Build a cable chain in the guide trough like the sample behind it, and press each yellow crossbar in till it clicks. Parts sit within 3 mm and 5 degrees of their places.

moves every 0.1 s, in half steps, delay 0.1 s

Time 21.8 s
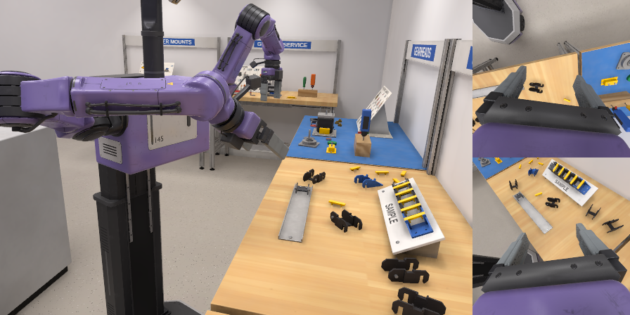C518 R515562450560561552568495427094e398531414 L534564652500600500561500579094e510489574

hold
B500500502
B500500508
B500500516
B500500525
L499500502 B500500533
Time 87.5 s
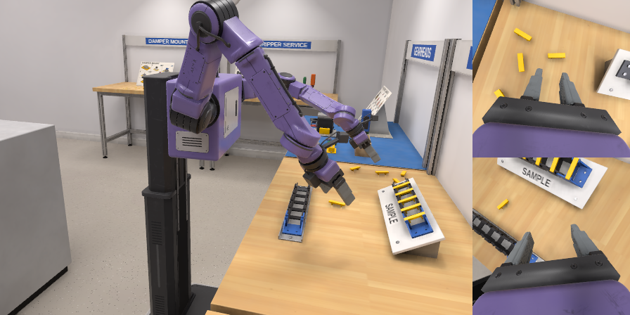C518 R566599475558576529545500411075e483492473 L642615607564576488483499401036e551550672

L572554583499464498500
L553552562499472498500
L531536537
L516522518502490499500
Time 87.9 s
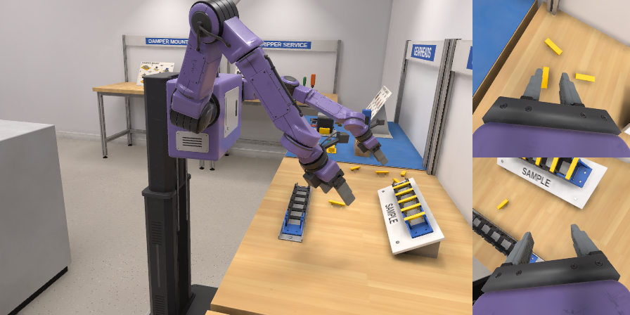C518 R566599475557577529545500411075e483492473 L655624623565576504506499400036e554554667

hold
hold
L500500500500500500500
hold
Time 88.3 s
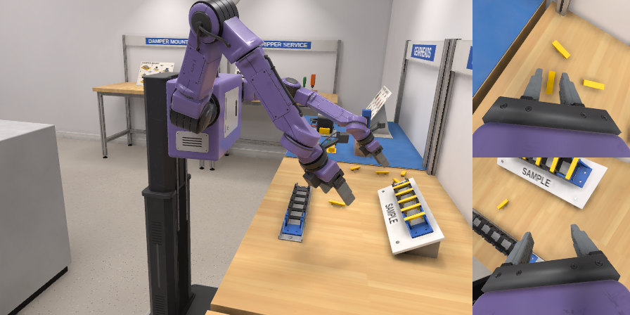C518 R566599475557576529545500411075e483492473 L656626625565576506509500400036e555555666

hold
hold
L503520495500502500500
L504540493500504500500
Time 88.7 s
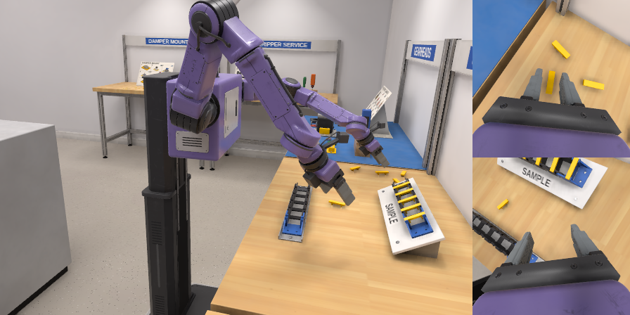C518 R566599475557576529545500411075e483492473 L656626625565576506509500400036e555555666

L504550493
L503544495
hold
L498512499
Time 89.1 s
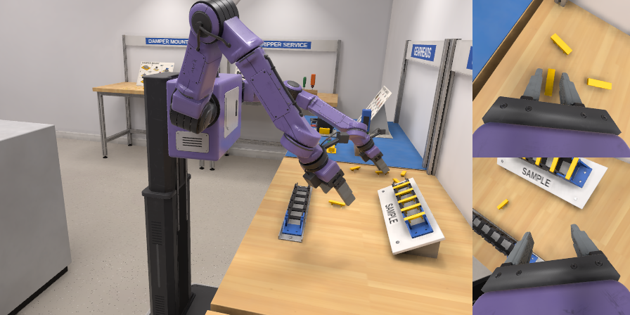C518 R566599475557577529545500411075e483492473 L657633624565576505507500400036e556558663

hold
L498500501500500500464
L500500500
L500502500
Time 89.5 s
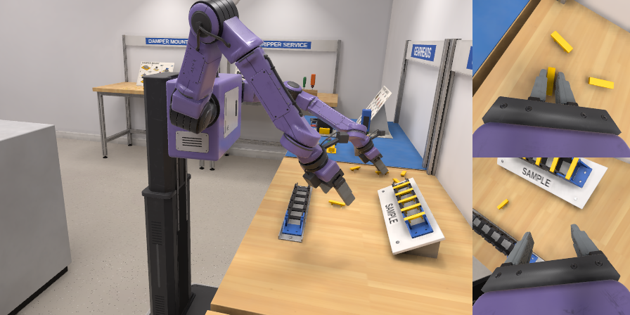C518 R566599475557576529545500411075e483492473 L657634624565576505507500400014e556558663

hold
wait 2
L500478500
L498454499
L482418489499502498500
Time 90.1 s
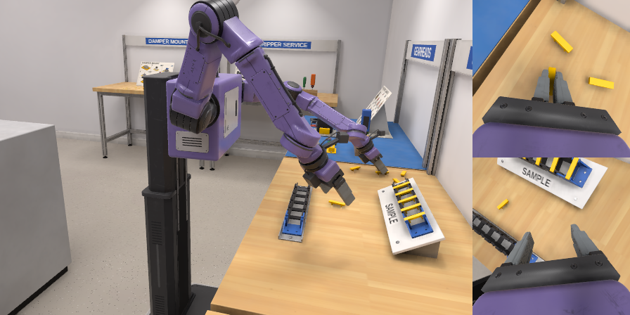C518 R566599475557576529545500411075e483492473 L657632624565576505507500400014e556557664

L459402474500504500500
L430410453500506500500
L407436437500508500500
L389466426500510500500
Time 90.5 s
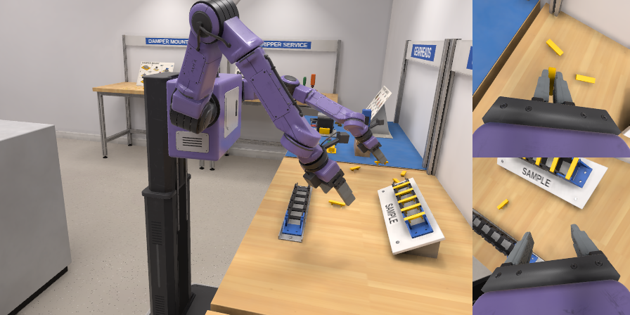C518 R566599475557576529545500411075e483492473 L650618619566575503505500400014e552550670

L382486422500512500500
L379496420501512502500
L377500421501512502500e494498508
L377500419501512502500
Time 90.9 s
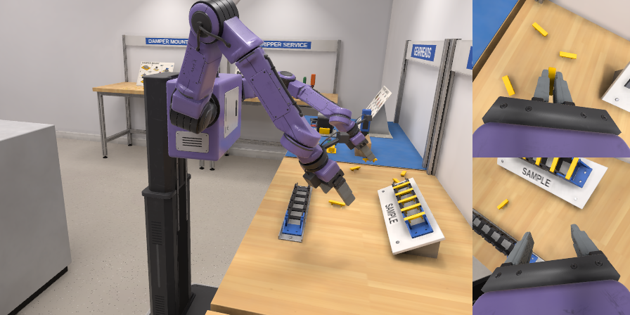C518 R566599475557576529545500411075e483492473 L631615606566575499499500400014e550548673

L376502417500512500500
L376502417500512500500
L376502417500512500500
L377500419500512500500
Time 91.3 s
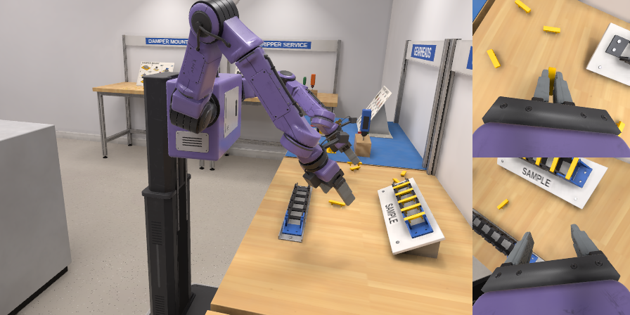C518 R566599475557577529545500411075e483492473 L612615593566575495492500400014e551547671

L377500419500512500500
L377500419501512502500
L377502419501512502500
L377504419501512502500
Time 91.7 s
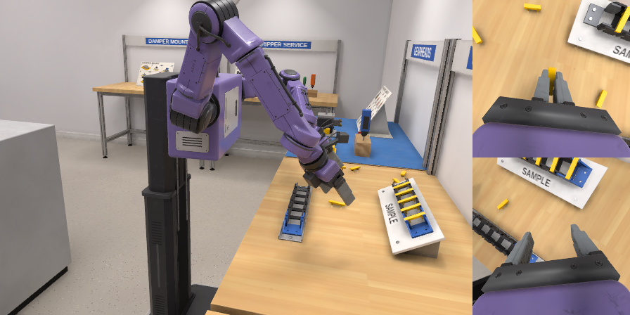C518 R566599475557577529545500411075e483492473 L594615581566575491486500401014e555546665

L377508421500512500500
L379516420500512500500
L382524424500512500500
L400530435500510500500
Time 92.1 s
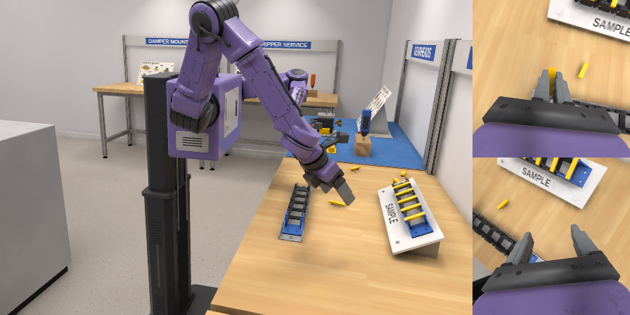C518 R566599475557577529545500411075e483492473 L572617566565575486479500402014e563544645

L423528449500508500500
L451522468
L474514482
hold
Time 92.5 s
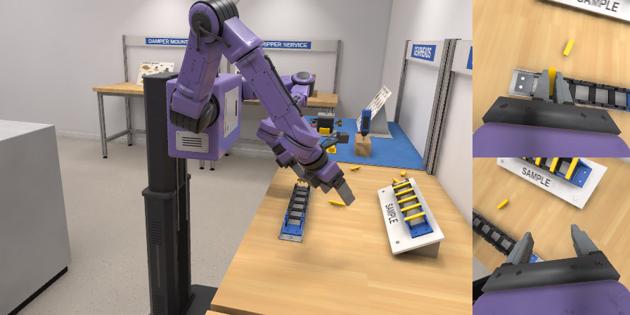C518 R566599474557576529545500411075e483492473 L561621558564575484475500403014e565546633

hold
hold
hold
L498508501498502501500
L498516501
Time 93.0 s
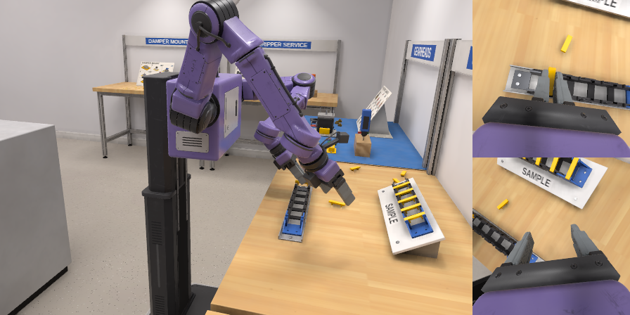C518 R566599475557576529545500411075e483492473 L560621557564575484475500403014e565547632

L498524501
L498528501
L498526501
L498524501
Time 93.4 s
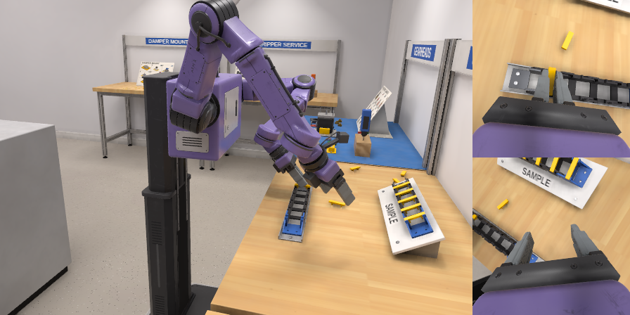C518 R566599475557576529545500411075e483492473 L559626557564575482474499403014e565549631

L500516500
hold
hold
hold
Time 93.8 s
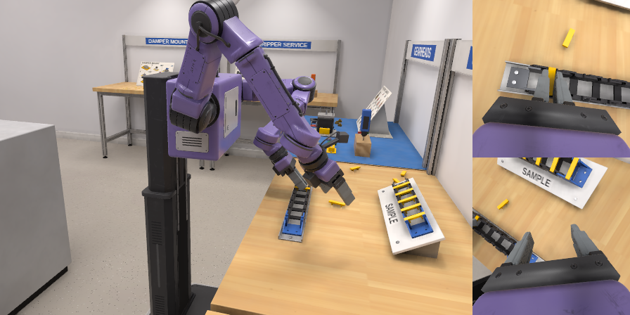C518 R566599475558576529545500411075e483492473 L559627557564575482474499403014e565550631

L500512500
L500516500
L500518500
hold
L502512499
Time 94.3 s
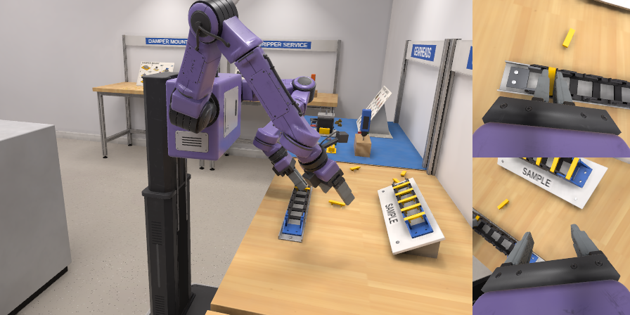C518 R566599475558576529545500411075e483492472 L559627557565574482474499403014e565550630

L500506500
L500504500
hold
L500504500501500502500
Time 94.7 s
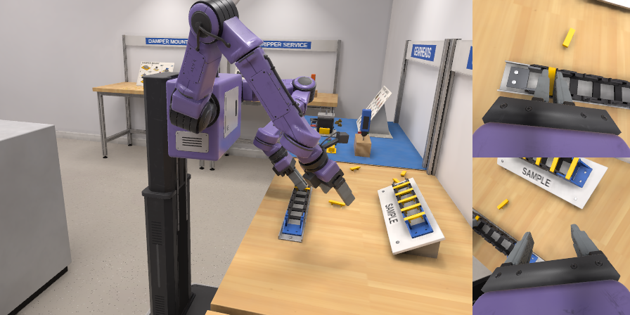C518 R566599475557576529545500411075e483492473 L559627557564575483474500403014e565550630

hold
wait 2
L500504500500500500522
hold
hold
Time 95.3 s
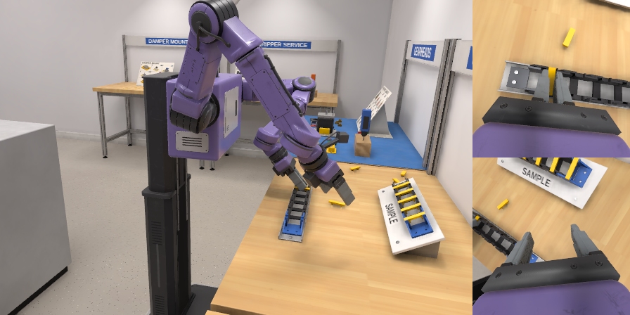C518 R566599475557576529545500411075e483492473 L559628557564575483474500403036e565551630

hold
L501486502
L501464502
L512438513500496500500
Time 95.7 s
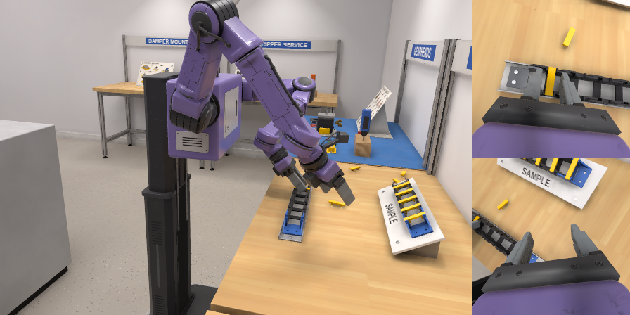C518 R566599475557576529545500411075e483492473 L559627557564575483474500403036e565550630

L530414531501490502500
L554414557501482502500
L576434582501474502500
L591462601500470500500
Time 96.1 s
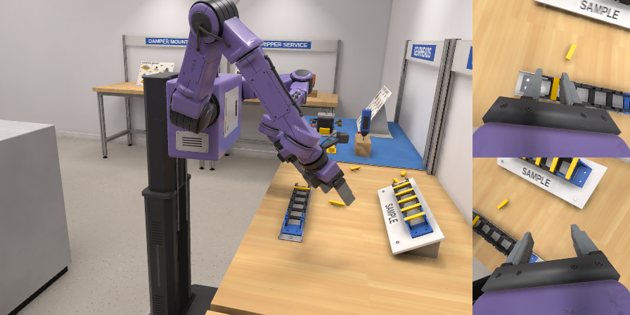C518 R566599474557576529545500411075e483492473 L564615563564576487480500402036e564544638

L600484609500466500500
L602494610500466500500
L602498610500464500500
L601500612500464500500
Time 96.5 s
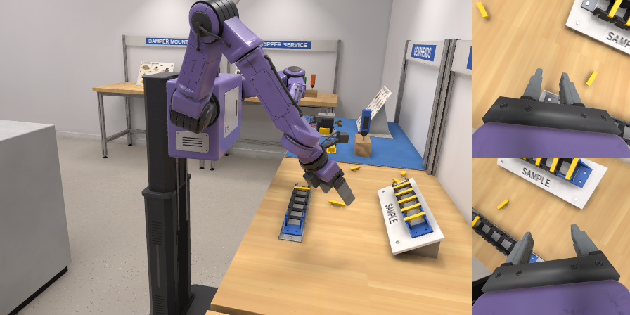C518 R566599475557576529545500411075e483492473 L582611582565576500500499400036e557542661

L601500612500464500500
L601500612500466500500
L601500612500466500500
L601500612500466500500
